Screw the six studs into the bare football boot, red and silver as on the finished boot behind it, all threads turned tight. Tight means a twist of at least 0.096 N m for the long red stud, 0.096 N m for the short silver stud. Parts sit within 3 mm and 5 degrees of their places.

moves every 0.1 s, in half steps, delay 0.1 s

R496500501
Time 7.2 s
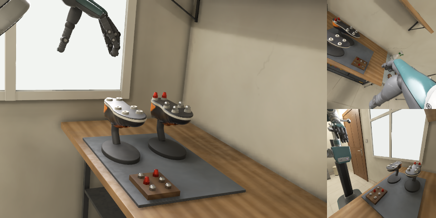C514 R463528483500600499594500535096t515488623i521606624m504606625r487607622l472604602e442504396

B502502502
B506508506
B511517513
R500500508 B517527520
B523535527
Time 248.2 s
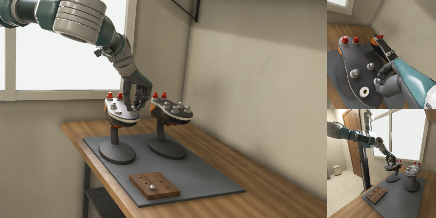C514 R485582570500600500564500577016t515531624i524562626m506563625r490541566l478539559e459510473

R496500499498518500500t500499500i500499500m501500500
R496500501498532500500t500504499i499496499m500499499
R496500501500552500500t501508497i499493498m500496498r500500497l501500497
R496500501500572500500t501507498i499495498m500496498
R498498500500590500500t501507498r500500497e541482576
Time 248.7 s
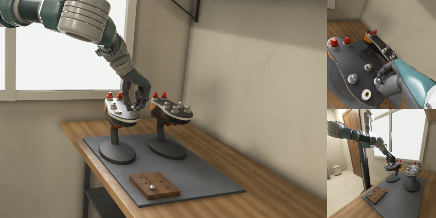C514 R485582570499600499581501559013t515533624i524561625m506561625r490541565l479539559e461510476

R498498500500602500500t501507498i499495499r500500497l501501497
R498498500500606500500t502509498i499494499m500496499
R498498500498608500500t502510497i499494498r500500497
R498498500498608500500t502511497i499494498r500500497l500500498
R498500500498608500500t502513496i499493498m499495498l500500498e521502588
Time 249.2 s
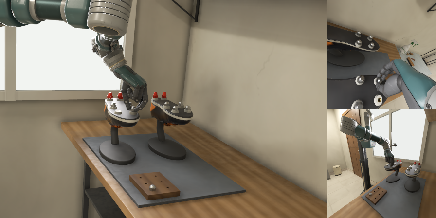C514 R485582570499600500597501475012t515533624i524560625m507560625r491541561l479540554e472507499

R498498498500608500500r499501497l500500498
R498498498500610500500l500501498e508498564
R498500498500608500500e505492556
R498498498498608500500e502484542
R497498496500608502500t503513496m500497499r500501499l500501499
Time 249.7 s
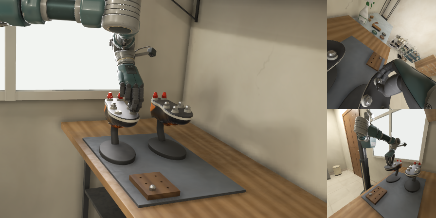C514 R485582571500600501534501406011t514533624i525560625m506559624r490541557l479541551e476507518

R497498496500608500500e500504512
R497498496500608500500
R497498496500608500500
R497500496502608500500
R497500496502608500500
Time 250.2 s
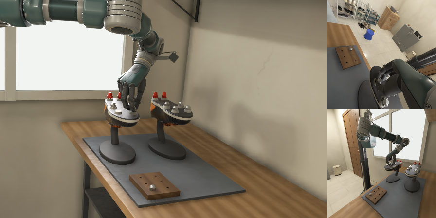C514 R485582571500600500441500419011t515533624i524559625m506558624r490542556l478542551e476508521

R497498496502608500500
R497498496502608500500
R495498497502608500500
R495498497502608500500
R495498497502608500500
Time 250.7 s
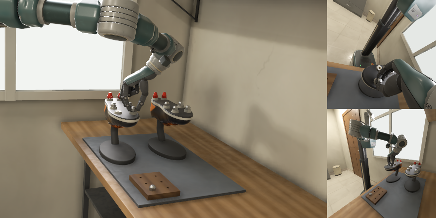C514 R485582571501600500400501503011t514533624i524559625m506559625r490542556l478542551e474511506

R495498497502608500500
R495498497502608500500
R495498497502606498500e461496416
R496498499502594498500
R496498499504578497500t505513496i498493498r500501500
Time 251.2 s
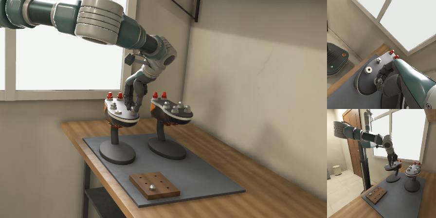C514 R485582570500600499445501584011t513533624i524560625m506559625r490542556l478542551e466511483

R496498499504556499500
R496496501502534500500
R496498501500516498500
hold
hold
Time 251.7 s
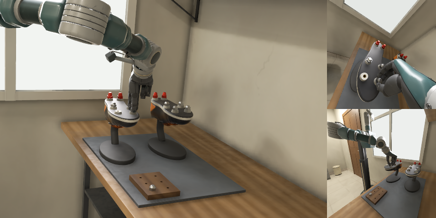C514 R485582570499600499487501599011t514534624i524560626m506559625r490543556l478542550e461511475

R496496501502500498500
hold
Rt504510497i499494498m500497499
R496498501500498500500t501503499i499498499m500499499
R496498499500492500500t500499500i500501500m500501500
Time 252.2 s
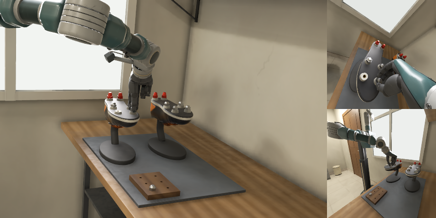C514 R485582570500600500488500599011t515533624i524560626m506559625r490543556l478542550e460511475

R496498499500480498500t500499500i500501500m500502500
R496498499500466498500t500498500i500502500m500502500
R496498501500442500500t500498500i500502500m500502500
R498500500498420500500t500495500i500506500m500505500r500499501l500499501
R498500500498402500500i500505500m501506500r500497503l501497503e541498576
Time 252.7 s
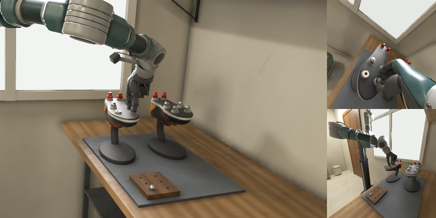C514 R485582570501600500463501593017t514531624i524563626m505562625r490543556l478542550e463511479

R496500501500390500500t501497500i500503499m501505500r500498506l500499504
R496498501500386500500m501502500l500499503
R496500501500384498500r500500503l500500505e533498598
R498498500500384498500m500499500r500500502
R498498498498384498500r500500502l501500504
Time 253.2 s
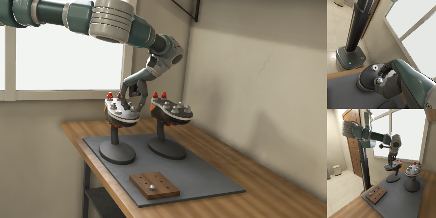C514 R485582570500600501403500522026t515527624i524567625m507568625r490540562l478539555e473511501

R498498498498386498500r500500502
R498500498500386498500r500500502e508492564
R498498500500384498500r500500502
R498498500500384498500
R498500500500384498500e501484524
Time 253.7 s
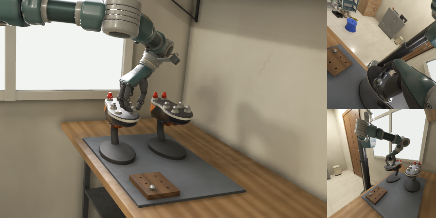C514 R485582570499600502431501427026t515527624i524568625m507567625r490540565l479539559e476509519

R500500498500386498500
R498498500500386498500
R498498500500386498500
R496498501500386498500e497482464
R498498500500386498500
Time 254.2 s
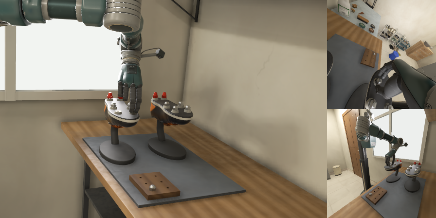C514 R485582570499600501528501404026t515527624i524568625m507567625r490540566l479539559e476505519

R496498501500386500500
R496500501500386500500
R496498501500386500500
R496498499500384498500e465518382
R496498501502384498500e453530373
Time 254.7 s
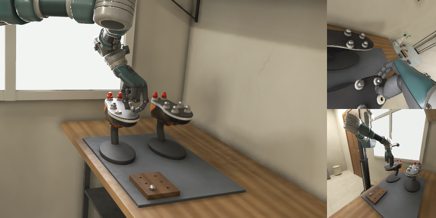C514 R485582570498600500597502475026t515527624i524568625m507567625r490540566l479539559e472503501

R498500498502388500500
R500498498502400500500
R500498500502416498500
R500498502502438500500
R502498502502458500500
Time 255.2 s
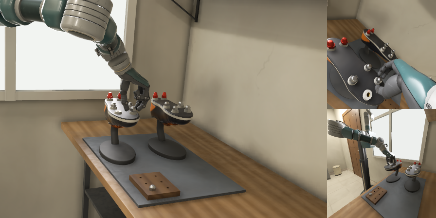C514 R485582570500600499577501564026t515527624i524568625m507567625r490540566l479539559e461509476

R502498500502478500500
R498498498
hold
hold
Rt500502500i500499500m500498500
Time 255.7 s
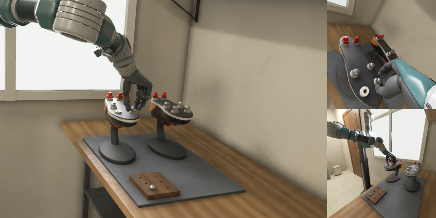C514 R485582570500600500563500578026t515527624i524568625m507567625r490540566l479539559e459510473

Rt500504500i500496500m500496500
R496500501500502500500m500495500
Rt500503500i500496500m500495500
R496500501500504500500t500503500i500496500m500495500
R498498498500510500500t500503500i500496500m500501500
R496498499500520500500t500503500i500496500
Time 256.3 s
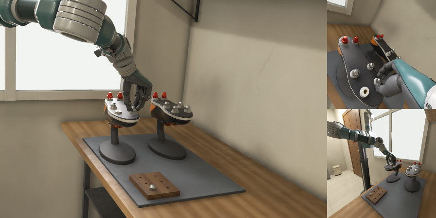C514 R485582570500600500564500577016t515531624i524562625m507562626r490540566l479539559e459510473

R496500501500532500500t500501500i499500500m500497499
R496500501498552500500t500505499i499497499m500494499r500500498l500500499
R498500500498572500500t501504499i499498499m500495499r500500497l500500497
R496500503500590500500t501505498i499497499
R496500501500602500500t502506498i499496499r500500497l501500497e546490589
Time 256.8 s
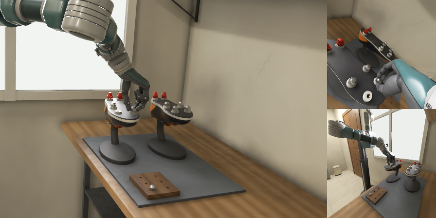C514 R485582570499600499588501547013t515533624i524561625m507560625r490540564l479540558e463509479

R498500500498606500500t502508498m499497499r500500497
R498498500498608500500t502509497i499495498m499496498l501501498e538488605
R498498500498608500500t502510497r500500497l500500498
R498500500498608500500t502511496m500496498l500500498
R498500498498608500500i499494499m500496499r500501497l500500498
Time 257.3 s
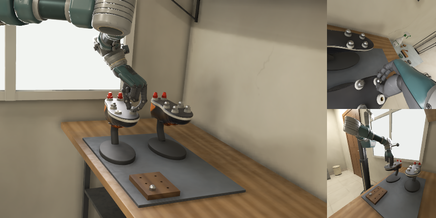C514 R485582570499600500590501457012t515533624i523561625m506559625r490540560l479540554e474507504

R498498498500610500500t502511497l500501498
R498498498500610500500
R498500498500608500500i499495498r499501499l500501499
R498500498500608502500
R498500498500608502500
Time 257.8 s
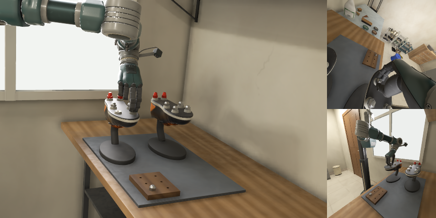C514 R485582570500600501515501401012t514533624i523560625m506558625r490541557l479541552e476512518

R497500496500608502500r500501499l500501499
R497498496500608500500
R497498496502610500500
R497500496502610500500e501464471
R497498496502610502500e499454462
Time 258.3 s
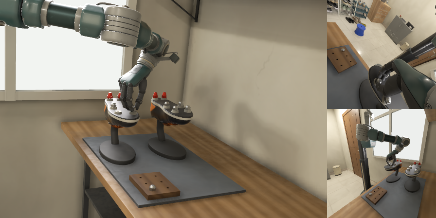C514 R485582571501600500427501431012t514532624i523560625m506558625r490542556l478542551e475516517

R498498498502610502500
R497500496502608502500
R497498496502608500500
R497498496502610500500t504513496r500501500
R498498498502610500500
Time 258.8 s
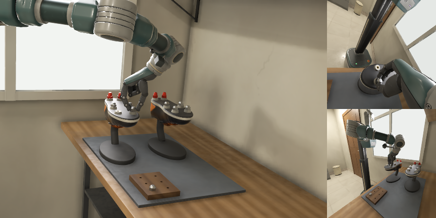C514 R485582570501600500402501521012t513532624i523560625m506559625r490542556l478542551e473511501

R498498498502608500500
R496498499502606500500
R496498499504594499500
R496498499504578499500
R496498499502556500500
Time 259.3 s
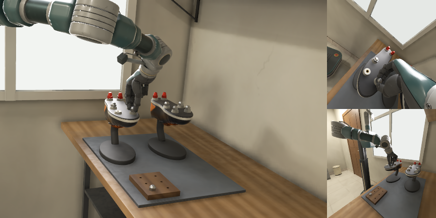C514 R485582570500600499459501591012t514534623i523561625m506559625r490543556l478542551e464511480

R496496501502536500500
R496498501502518500500t504510497i499494498m500495498
hold
hold
R496498501500498498500t503508498i500495499m500496499
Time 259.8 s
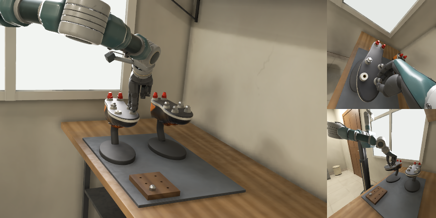C514 R485582570500600499488501599012t514534624i523561625m506559625r490543556l478542551e460511475

R496498499500494498500t501503500i500499500m500499500
R496498499500480500500t500499500i500501500m500501500
R496498499502466500500t500499500i499501500m500502500
R496500501502442500500t500498500i500502500m500502500
R496500501500420498500t500498500i500502500m500502500
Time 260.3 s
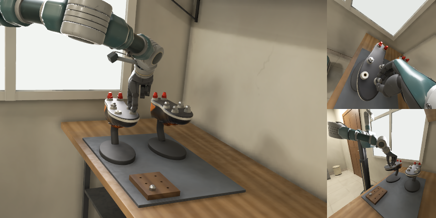C514 R485582570500600499475501597015t514532624i523562625m506561626r490543556l478542551e462511477

R496500501500402498500t500496500i500504500m500504500
R498498500500392500500t500498500i500502500e543498587
R498498500500386500500
R498496500500386500500t501499500m500502500r500500503l500499501
R496500499498386498500t501498500i500501500r500499504l501498505
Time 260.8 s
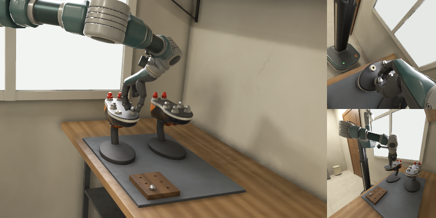C514 R485582570501600501410500543022t514529624i523566625m506565626r490543556l478542551e471512496

R498500498498386498500l500498504
R498500500498386498500r500497504l501498504
R498498500500386498500r500498504l501498503e511488567
R498498500500386498500l501499503
R498498498500386498500r500500502
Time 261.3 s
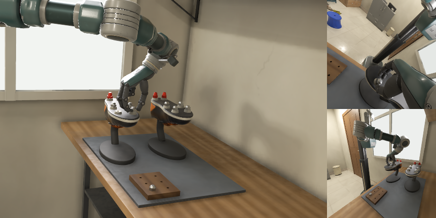C514 R485583570500600501417500445025t515527624i523567625m506567626r490540562l479539556e476511516

R498500498498386498500r500500502l500500501e500468533
R498500500500386498500r500500502l500500501
R498498502500386498500r500500502l500500501
R498500498500388500500
R498498498500388500500l500501501e496480470
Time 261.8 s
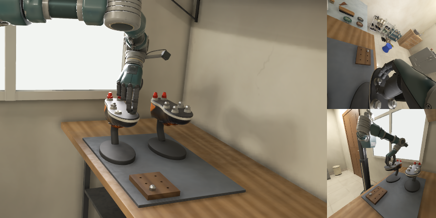C514 R485583570500600501505501400025t515527624i523567625m506567626r490540565l479538559e476505521

R498498500500386500500
R496498501500386498500
R496500501500388498500
R496500501500388500500e479518402
R496500501500386500500e468536378
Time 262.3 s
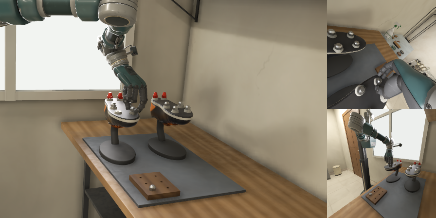C514 R485583570499600500588501453025t515527624i523567625m506567626r490540566l478539560e474501508

R498498498502386498500
R498498498502390498500
R498498500502400500500
R500498500502416500500
R502498500502438500500
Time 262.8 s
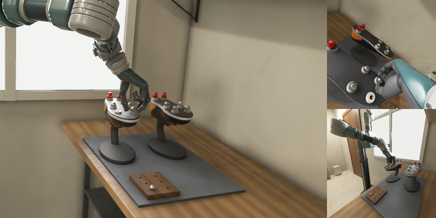C514 R485583570499600499588501548025t515527624i523567625m506567626r490540566l478539560e463508480

R500498500502458500500
R500498500502480500500
R498500500502494500500
hold
hold
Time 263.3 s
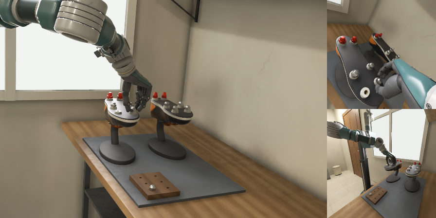C514 R485583570500600500567500574025t515527624i523567625m506567626r490540566l478539560e459510473

R498498498
hold
R498498500500494500500t500504501i500495500m501494500
R498500500500482500500
R498498498500482500500t500504500i500495500m500494499
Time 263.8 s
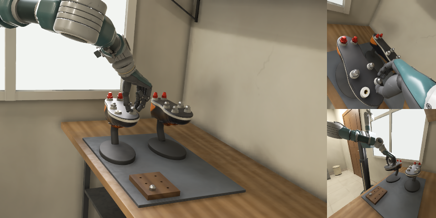C514 R485583570500600500564500577020t515529625i523564626m506564626r490540566l478539560e459510473

R498498498t500506500i500495500m500494500
Rt500506500i500499500m500497500
Rt500501499i500498499m500499499
R496500499498504500500t501505498i499496499m500497498r500500499l500500499
R496500501500510500500t501510497i499493498m499494497r500500497l500500497
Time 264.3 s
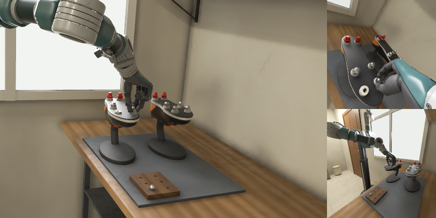C514 R485583570500600500560500580014t515532625i524562626m507561626r490540566l478539560e458511472

R496498501500522500500t501513496i499492497m499492496l501500497
R496498499500534500500i499493498m499492497r500500497
R496500499498552500500t503513496i499493498r500500497l501501498
R496500499498574500500t504510497i499494499m500492497r500500497l501500498
R496500501498592500500t503510497i499493498r500500497l500500498
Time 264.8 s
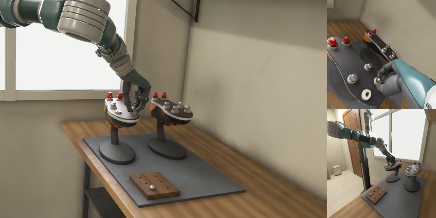C514 R485583570499600499582501557011t514534624i524561626m506560626r490540562l479540556e461510475

R496500501500606500500t503511497i498492498r500500497l500500498
R496500501500612500500t503512496i498492497l500500498
R496500501498614500500m500492496r500501498l500501498
R496500501498616500500l500501498e533498606
R496500501498616500500
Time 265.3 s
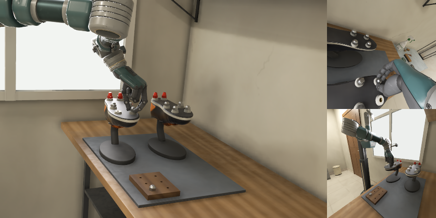C514 R485583570499600500594501466012t514533624i524560625m507559625r491541558l479540553e472509498

R496500499498616502500i499494498m499493497r499501499l500501499e514508581
R496500499498616502500
R496500499500616500500
R496500499500614500500t504513496r500501499
R498500498500614500500
